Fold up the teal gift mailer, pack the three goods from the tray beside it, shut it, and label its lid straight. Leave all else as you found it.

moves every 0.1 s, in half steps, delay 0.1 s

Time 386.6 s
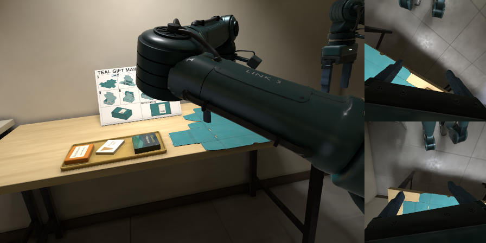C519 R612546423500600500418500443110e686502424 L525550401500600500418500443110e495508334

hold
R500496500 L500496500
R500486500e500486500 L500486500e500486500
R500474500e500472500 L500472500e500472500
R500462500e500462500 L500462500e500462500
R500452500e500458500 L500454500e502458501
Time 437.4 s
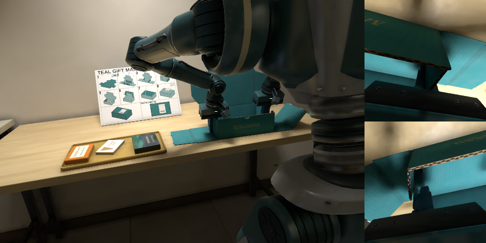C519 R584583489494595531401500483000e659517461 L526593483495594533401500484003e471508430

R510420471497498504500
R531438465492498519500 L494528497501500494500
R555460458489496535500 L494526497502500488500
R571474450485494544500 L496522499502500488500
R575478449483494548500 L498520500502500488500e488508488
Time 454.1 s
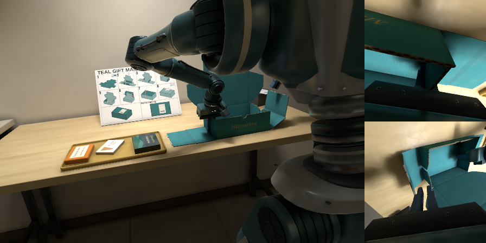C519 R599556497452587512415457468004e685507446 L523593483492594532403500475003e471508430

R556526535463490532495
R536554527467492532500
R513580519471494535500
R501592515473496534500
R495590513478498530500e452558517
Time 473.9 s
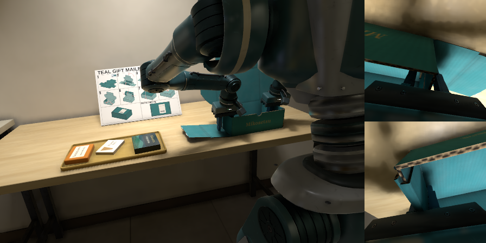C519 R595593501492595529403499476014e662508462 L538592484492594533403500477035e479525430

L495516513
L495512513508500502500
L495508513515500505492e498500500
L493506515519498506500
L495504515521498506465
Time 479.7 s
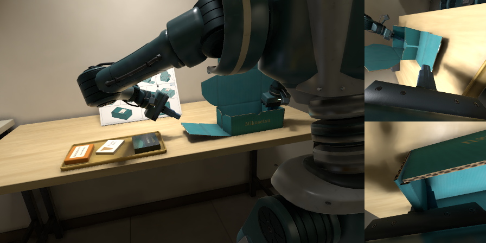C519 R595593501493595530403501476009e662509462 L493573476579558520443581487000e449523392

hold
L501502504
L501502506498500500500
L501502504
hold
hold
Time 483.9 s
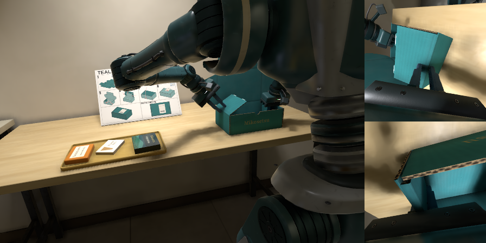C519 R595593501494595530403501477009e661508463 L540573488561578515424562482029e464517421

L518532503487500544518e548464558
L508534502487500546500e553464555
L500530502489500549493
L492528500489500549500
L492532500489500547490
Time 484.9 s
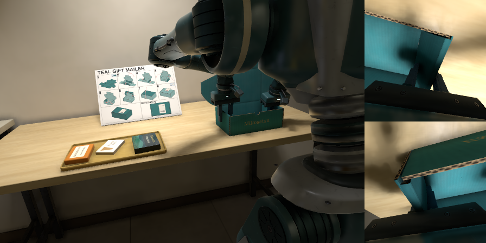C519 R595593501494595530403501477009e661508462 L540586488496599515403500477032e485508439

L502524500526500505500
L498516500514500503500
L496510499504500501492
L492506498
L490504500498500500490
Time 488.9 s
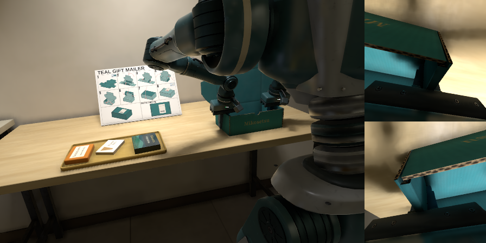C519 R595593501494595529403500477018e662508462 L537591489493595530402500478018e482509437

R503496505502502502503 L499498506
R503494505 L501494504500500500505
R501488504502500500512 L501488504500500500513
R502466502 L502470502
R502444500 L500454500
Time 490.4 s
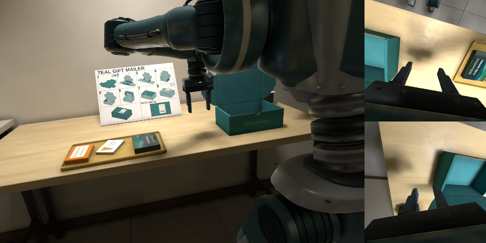C519 R620560504478597509425489435037e684494448 L506567470501600501403501477074e456495416

R580472509489452504500 L379520473500496502536e451504425
R574474508489454504504 L379520475500496502500e459504427
R548484505493470503500 L379520475500496502500
R516496501 L381520475500496500500
L379520475500496500500
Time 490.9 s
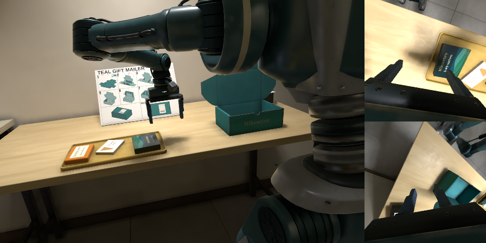C519 R635555506474596494449481416045e687494445 L474573464501600500404501474110e445497397

L386518476500496502500
L432510485
L477504494
hold
L502502500500498500500
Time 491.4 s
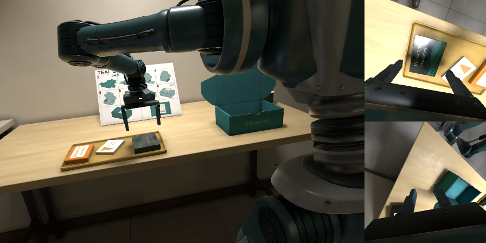C519 R635555505474596494449481416045e687494445 L458575460500600500404500472110e443498390

hold
hold
R500500500
R500498498 L500500498
hold
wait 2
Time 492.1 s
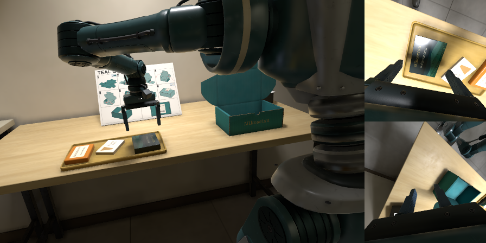C519 R635554505474596495448482416045e687494445 L458575460500600500404500471110e443498390

L500522498
L499544496500502500496
L497554493e504512513
L497550495e504506513
L498530498e502504509
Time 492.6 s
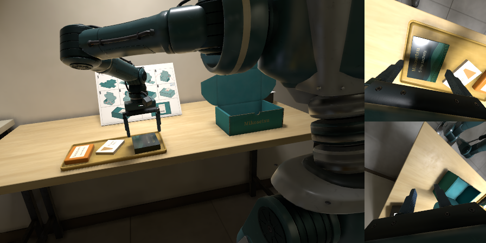C519 R635555505474596495448481416045e687494445 L458584459500600500404500472106e443500392

Le500506498
hold
hold
hold
hold
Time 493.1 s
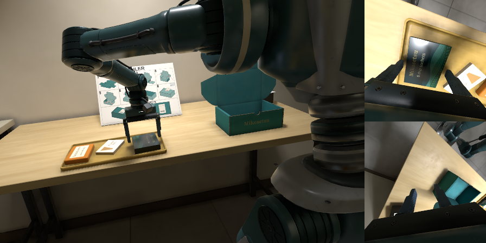C519 R635555505474596494448481416045e687494445 L458587459500600500404500472106e444501392

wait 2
L500502500
L500506500
L500510500500502500500
L500512500
L500512500
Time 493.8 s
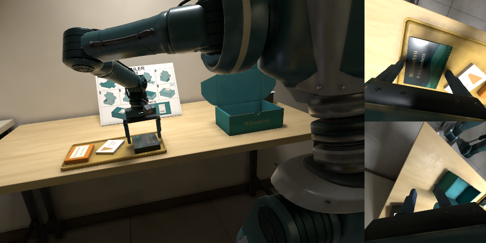C519 R635554505474596495449481416045e687494445 L458588459500600500404500473106e444502392

L500512500
L500510500
L500510500
L500512500
L500512500
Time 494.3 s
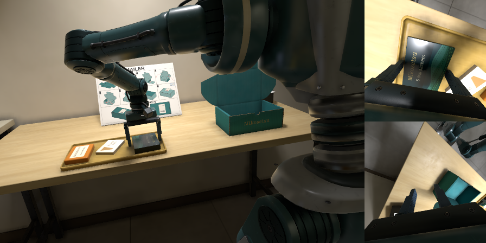C519 R635554505474596495449481416045e687494445 L458592459500600500404500473106e444503393

L500508500
L500504500
hold
hold
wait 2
L500500500500500500480
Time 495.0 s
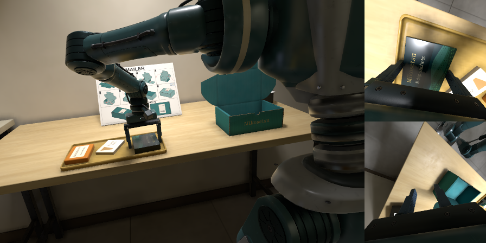C519 R635555505474596495448481416045e687494445 L458593459500600500404500473106e444503393

hold
hold
hold
L500492500
L502460500
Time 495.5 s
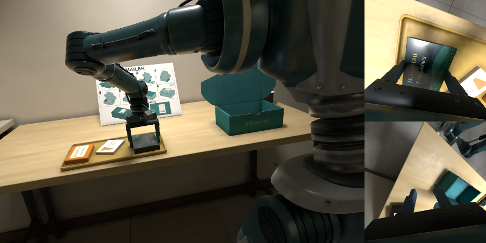C519 R635555505474596495448481416045e687494445 L458593459500600500404500473093e444503393

L504426503
L508412502500500500504
L520418504e495468493
L549436511
L582456520498502500500
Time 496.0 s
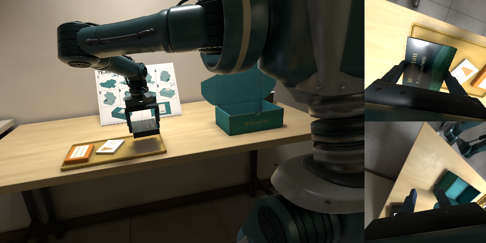C519 R635555505474596495448482416045e687494445 L461574460500600501404500473093e443496390

L611474525500504500500
L629484529500504500500
L635488530500504500500e535496582
L635488530500506498500e548490589
L632486531
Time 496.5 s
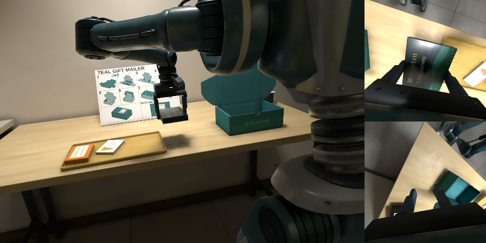C519 R635554505474596495448482416045e687494445 L493568466499600500403500476093e451495410

L629488531500504498500
L622492534
L613496536500502500500e575502577
L604500540e578502570
L598500543e578504560
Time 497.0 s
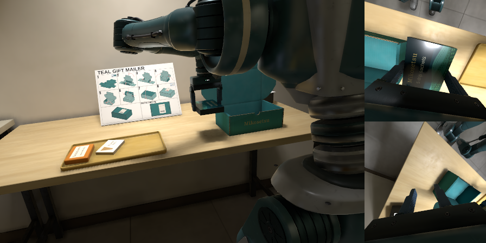C519 R635554505474596495448482416045e687494445 L526565475500600500402500479093e471495431

L592502542e579506554
L592502542e585508547
L592504542e588510541
L592504542e593514536
L591504544e596510529
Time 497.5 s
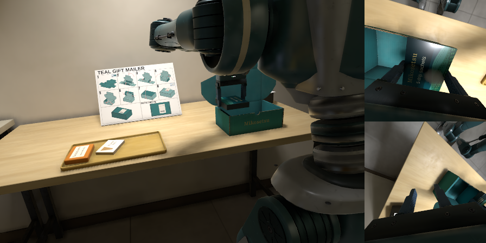C519 R635554505474596495448482416045e687494445 L552566486500600500402500479093e495498444

L584504540
L552502526
hold
hold
hold
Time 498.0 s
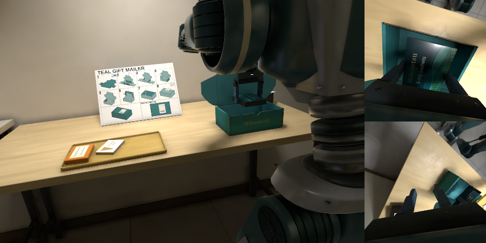C519 R635555505474596494449481416045e687494445 L566567493500600500402500479093e508499446

hold
hold
hold
L498498502
hold
hold
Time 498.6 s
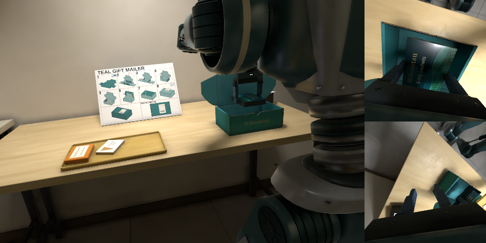C519 R635555505474596495448481416045e687494445 L566567493500600500402500479093e508499446

hold
L500532502
L499564504
L500578502
L500578500
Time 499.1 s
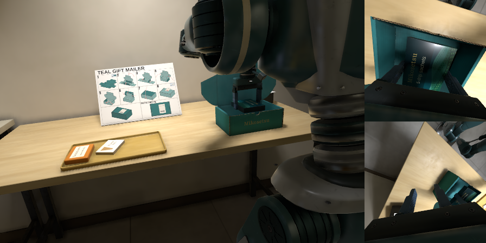C519 R635555505474596494448481416045e687494445 L566578494500600500402500479093e510506446

R500500500 L500574500
L500566500e515530495
L500544500
L500522500500500500515
L500510498
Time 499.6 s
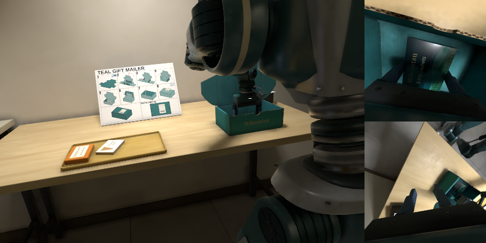C519 R635555505474596495448481416045e687494445 L566592494500600500402500479099e514514445

hold
L500500500
L500496500
L500482500
L500460500
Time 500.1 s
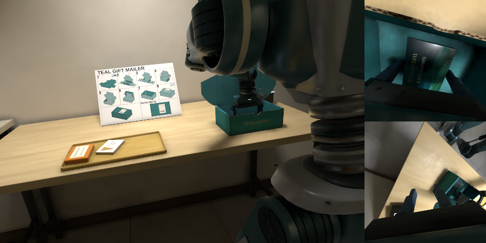C519 R635555505474596495448481416045e687494445 L566591494500600500402500479108e513513445

L500430498
L499406496
L486404489e463442503
L467418483e448442496
L428450470
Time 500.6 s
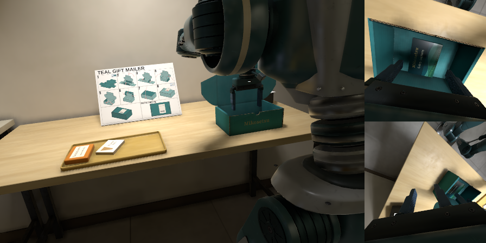C519 R635555505474596494449481416045e687494445 L562569491500600500402500479108e504500446

L392480457500500500492
L373494449
L369498449498500500488e379486442
L373500451498502500500
L373502453498504500493
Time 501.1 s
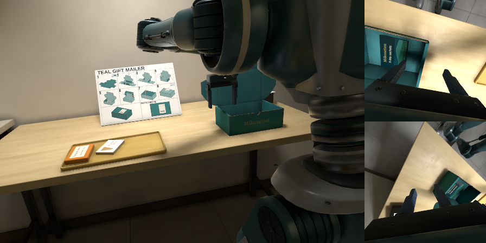C519 R635555505474596494449481416045e687494445 L531566479501600501402501480094e473496433

L371504459498506502500
L372508465500508502500e428496421
L373510470500510502500e435498422
L375512474500512500500e444502422
L375514474498514500500e451504425
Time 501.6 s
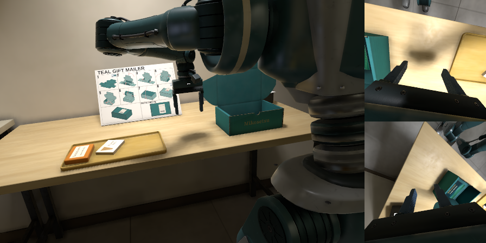C519 R635555505474596495449481416045e687494445 L496568470500600501401501488087e452495411

L374512476498514502500e463502430
L374512476500514502500e468502433
L372512476500514502500e473500438
L372512476500514502500
L372512476500514500500
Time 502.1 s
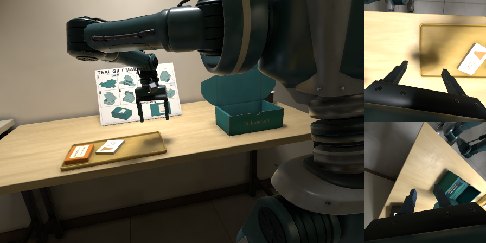C519 R635555505474596495448481416045e687494445 L462571464500600500400500501087e444496394

L375514474500514500500
L374512476500514502500
L374512476500514502500
L384512478500512502500e499502494
L425508486502508502500
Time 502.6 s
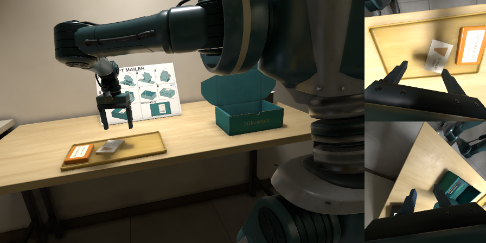C519 R635554505474596495448481416045e687494445 L428575458501600500401501513087e442498387

L476500497
hold
hold
L500500500
hold
L500516500
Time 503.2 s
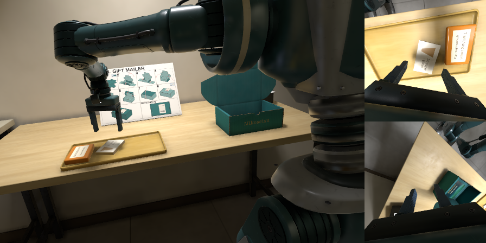C519 R635555505474596495448481416045e687494445 L425575457500600501401500515087e442498387

L500542502
L500562500
L498566500
L498558500
L500544500
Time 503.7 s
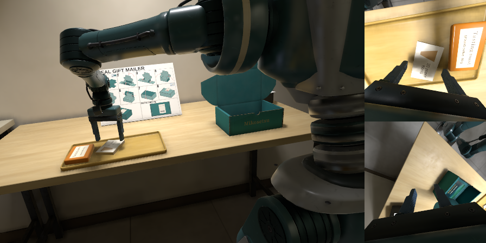C519 R635555505474596495448481416045e687494445 L425588458500600500401500515087e444504391

L500528500
L500512500
L500504500500500500474
hold
hold
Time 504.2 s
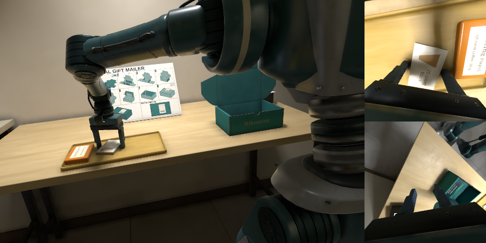C519 R635555505474596495449481416045e687494445 L425593458500600500401500515082e444505392

hold
hold
hold
L500482500
L500446500
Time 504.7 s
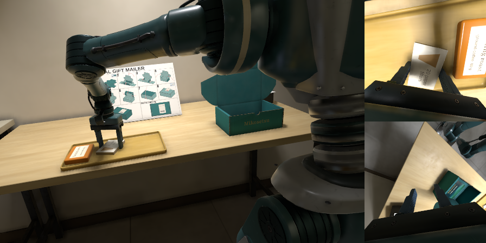C519 R635555505474596495448481416045e687494445 L425593458500600500401500515069e444505392

L502420502e491462482
L506416503e492464480
L526430505498498500500
L553446510498494500500
L582462518500490498500
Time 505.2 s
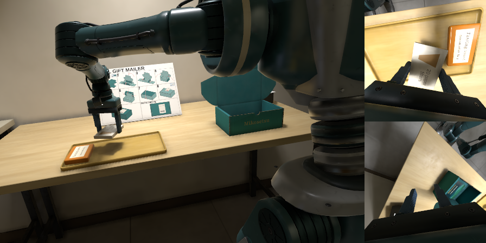C519 R635555505474596495448481416045e687495445 L429574458500600500401500514069e442497387

L608480521500488498500
L624490524500488500500
L629492527500486500500e507492536
L626492524498486498500e514490545
L626492524498486498500e518494554
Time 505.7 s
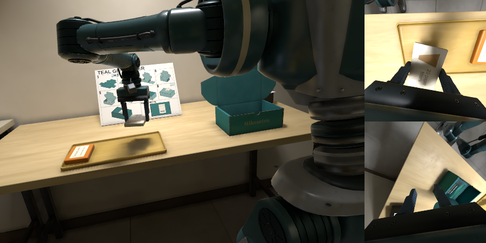C519 R635554505474596495448481416045e687494445 L459569464499600500400499502069e444495394

L630492525500486498500e522496557
L630490525500486498500e528492564
L626490524500486498500
L627490526500486500500
L623492526500486500500
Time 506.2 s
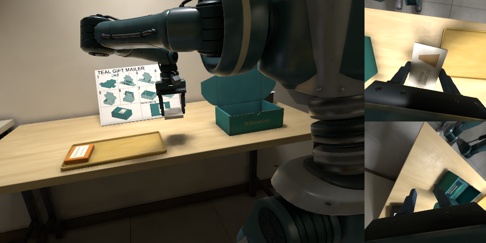C519 R635555505474596495448482416045e687494445 L494566470500600500401500489069e453494412

L623494526500488498500
L615496528500490498500e565496574
L606498531
L600498531500496500500
L593502534
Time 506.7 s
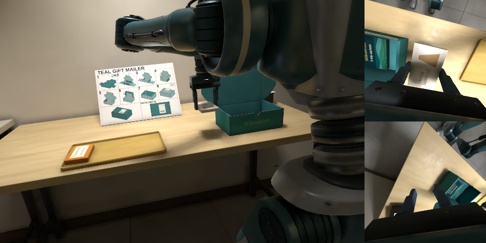C519 R635555505474596495448482416045e687494445 L525565477500600500402500480069e471495431

L591504536
L587504535
L587502535e582502540
L589502537
L589502537
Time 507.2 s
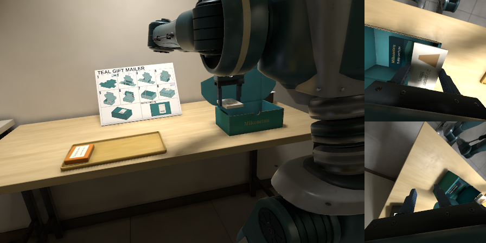C519 R635554505474596495448482416045e687494445 L550566487500600500402500479069e493497443

L589504535
L566502527
L532502512
hold
hold
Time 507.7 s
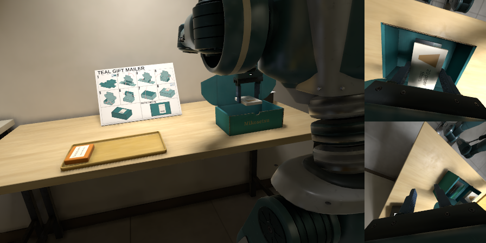C519 R635555505474596495448481416045e687494445 L566567493500600500402500479069e508500446

hold
L499530504
L499562506
L499578504e513538496
L500576500e515536497
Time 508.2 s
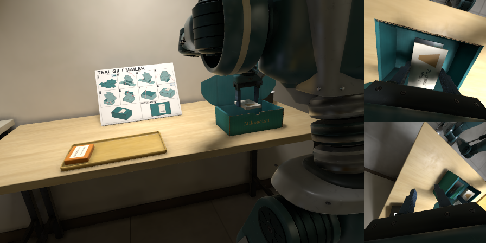C519 R635555505474596495448481416045e687494445 L566575494500600500402500479069e510506446

L500560500e513532496
L500542500e507522495
L500520500
L500504500502500500515
hold
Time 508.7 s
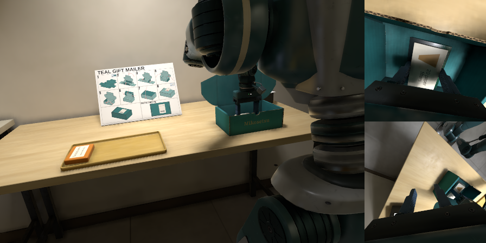C519 R635555505474596495448481416045e687494445 L566587494500600500402500479069e512510445

hold
hold
L500492500
L500456498
L499418494
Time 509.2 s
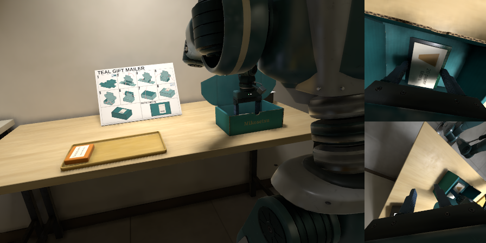C519 R635555505474596494448481416045e687494445 L566586493500600500402500479084e511508446

L486408487
L465420479498500500500e446450496
L429452464e416462484
L396480449498500500504e388474468
L377496440e373480451
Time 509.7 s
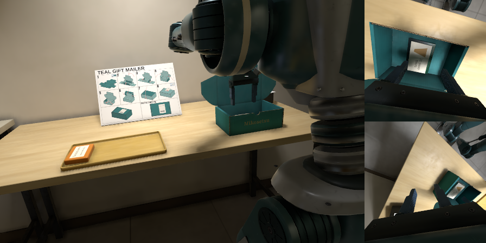C519 R635555505474596494449481416045e687494445 L555567487500600501402500480084e492497442

L375498439500500500504
L377500442
L376502446498500502504
L373504451
L374506458e422496416
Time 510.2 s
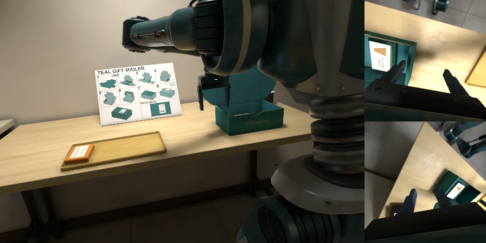C519 R635555505474596494449481416045e687494445 L522566473500600501402500479096e462495423

L375510464e429494411
L378510468498502500500e443500416
L375510472e451502415
L375512472e460502419
L375512470500502502500e468502423
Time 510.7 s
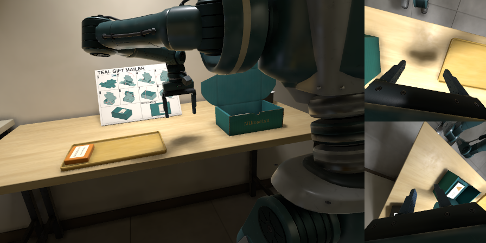C519 R635555505474596495449481416045e687494445 L488568464501600500402501480096e447495400

L375510472
L377510472
L375510472
L375510472
L375510470500502502500
